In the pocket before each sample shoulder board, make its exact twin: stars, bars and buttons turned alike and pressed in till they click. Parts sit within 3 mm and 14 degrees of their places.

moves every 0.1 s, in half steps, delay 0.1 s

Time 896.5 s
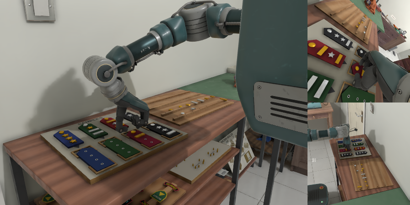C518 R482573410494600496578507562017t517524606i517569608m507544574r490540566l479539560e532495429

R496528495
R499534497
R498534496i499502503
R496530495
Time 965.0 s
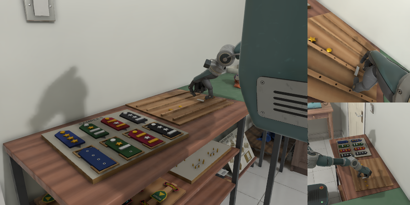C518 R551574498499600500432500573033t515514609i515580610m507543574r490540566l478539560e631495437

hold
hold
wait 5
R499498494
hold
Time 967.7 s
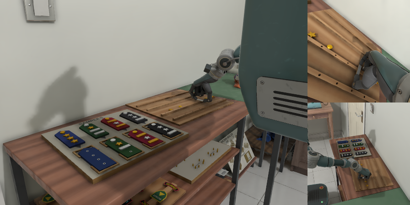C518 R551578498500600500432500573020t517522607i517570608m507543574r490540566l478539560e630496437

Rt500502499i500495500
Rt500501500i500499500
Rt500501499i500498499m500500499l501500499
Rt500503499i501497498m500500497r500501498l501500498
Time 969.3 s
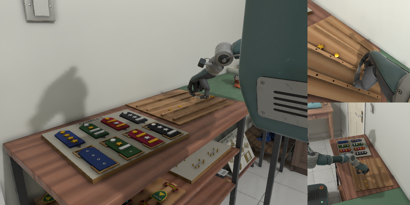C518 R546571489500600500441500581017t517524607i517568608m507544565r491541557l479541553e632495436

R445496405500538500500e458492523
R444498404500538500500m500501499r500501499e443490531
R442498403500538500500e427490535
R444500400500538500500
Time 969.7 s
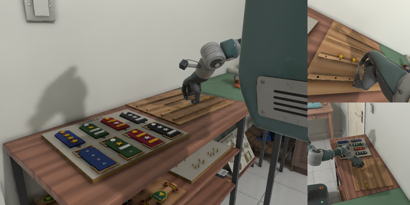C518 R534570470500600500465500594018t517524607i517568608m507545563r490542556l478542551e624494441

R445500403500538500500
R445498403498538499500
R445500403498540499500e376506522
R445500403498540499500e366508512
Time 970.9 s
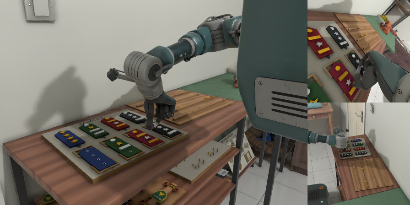C518 R500571410500600500545500589018t517524607i517568608m507545562r490542556l478542551e550504440

R443504406502538501500e403496429
R452510414498534499500
R458508427499530502500
R469508443499522502500e462538458
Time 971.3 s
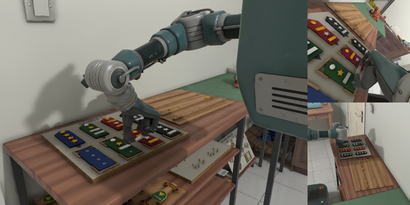C518 R489572391501600500566499575018t517524607i517568608m507545562r490542556l478542551e529501426

R477506460499514502500e479538473
R490502482500508500500e493524489
R497500493
hold
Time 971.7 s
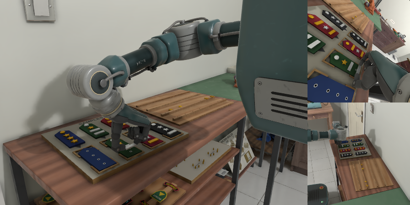C518 R484573384500600500573500568018t517524607i517568608m507545562r490542556l478542551e523508419

hold
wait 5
R503500499
hold
hold
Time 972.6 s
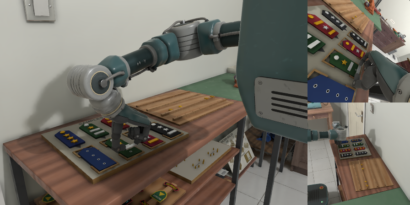C518 R485573385500600500573500568018t517524607i517568608m507545562r490542556l478542551e523508419

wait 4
R499506502500498500500
R500510504
R501512503
R501510498
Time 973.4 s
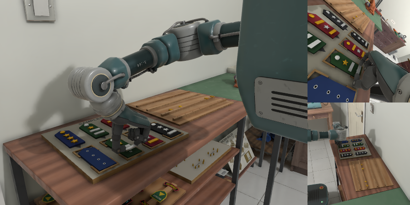C518 R485575385500600500572500569018t517524607i517568608m507545562r490542556l478542551e523508419

hold
R499502497
hold
hold
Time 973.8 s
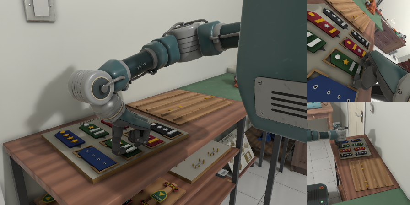C518 R484576385500600500572500569018t517524607i517568608m507545562r490542556l478542551e523509419

Rt500504498i501494498r500501500
R501500498t500501499i500498499r500501500
Rt500499500i500501500r500499500
Rt500498500r500499500
Rt500497500i500502500
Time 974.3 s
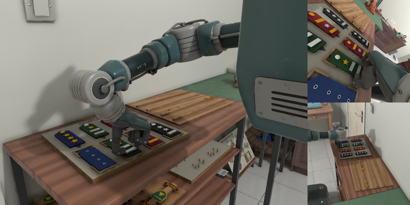C518 R484576385500600500572500569019t517523607i517568608m507545562r490542556l478542551e523509419

R501500498t499496500i499505500m500499502r500500501l500499501
Rt499498500m500499505r500498503
Rm500499506r500499506l501498505
Rm500500506l501499504
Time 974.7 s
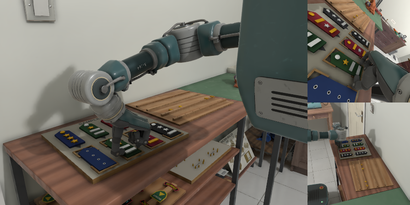C518 R485576385500600500572500569024t516520607i516573608m507544566r490541558l478541552e523509419

Rm500500506r500500503l501498504
R501496498m500499505r500500502l500499504
R501490498t500501499r500500502l500500504
R498484496499500502500r500500502
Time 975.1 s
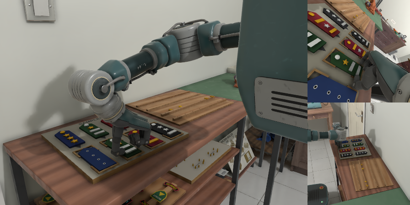C518 R485576385500600500572500569024t516520607i516573608m507544573r490540563l479538558e523509419

R484486481490500513500r500500502
R472494466481500519500m499500501r500500502
R477508472485500517500
R491522488
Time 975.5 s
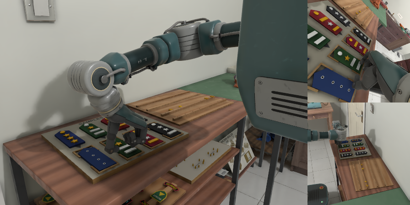C518 R480574381491599492572512568023t516521606i516573608m506543574r490540565l479539560e524508420

R499530497
R499536497e503532495
R498534496e505536496
Ri499503506
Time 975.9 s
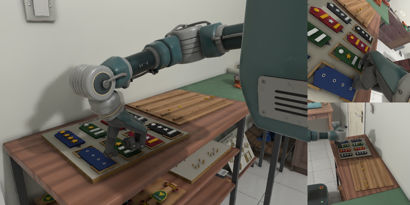C518 R481577381490599493572512568021t516521606i518570602m506543574r490541566l479539560e524512419

Ri498504508
Ri498505509
R496522495t501501500i499502507
R496506495t501502500i499502505m500500499
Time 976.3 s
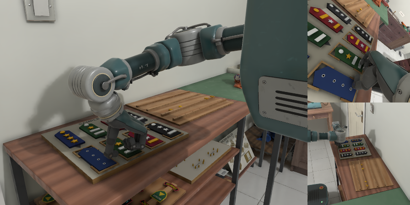C518 R480577381491599493572511568021t516521606i517571603m506543574r490541566l479539560e524513419

R496488495t501504499i500500503m501500498r500500498l500500498e504480509
R498484496t500506499i500496501m501500497r500500497l501500497e502476508
R502484497t500506499m500500497
R506484499t500498501i500501501m500500502r500500502l500500501
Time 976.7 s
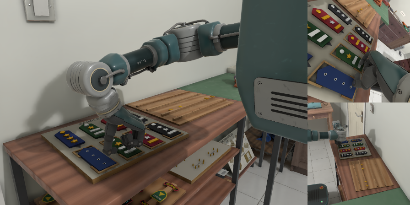C518 R479574380490599491572513568016t517526605i517569606m507543572r490541564l479539558e524510420

R507480504r500500502e504472509
R512480519e510456518
R519482538501500498500r500500501l500500501e519446526
R531486561502500497500e532438536
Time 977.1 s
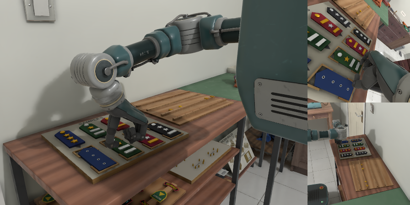C518 R481571383489599491572514568019t517523606i517571607m506543574r490540565l478539559e525504422

R539490578502500497500
R545494591502500497500e562466552
R548498598502500497500e567474551
R550500599504500498500e564460542
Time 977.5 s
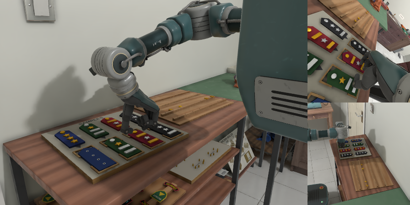C518 R489569400492599492572512569020t517523606i517572607m506543574r490540566l479539559e534494431

R550500599505500496500e564462537
R548498598e566472534
R546500597502500497500e569488533
R548500598505500496500
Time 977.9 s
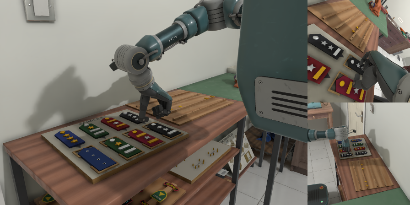C518 R500569421494600494572509569020t517523606i517572607m506543574r490540566l479539559e548487439

R548500598505500496500
R548498598
R548500598504500498500
R548502598505500496500
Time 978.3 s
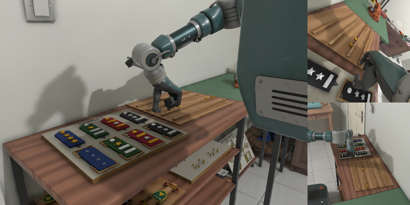C518 R510569443496600496572506569020t517523606i517572607m506543574r490540566l479539559e563486445

R546504597505500496500
R546508597504500498500
R549512596504500498500
R545514587504500498500
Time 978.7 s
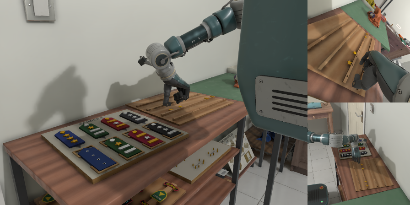C518 R520570464498600498572503569020t517523606i517572607m506543574r490540566l479539559e575486448

R538514575504502498500
R526512553504500498500
R516508536
R508504517
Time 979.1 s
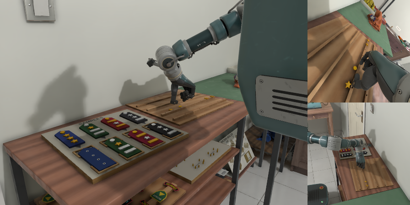C518 R527573478500600499572501569020t517523606i517572607m506543574r490540566l479539559e581488448

hold
R501500498
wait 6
R499498494
hold
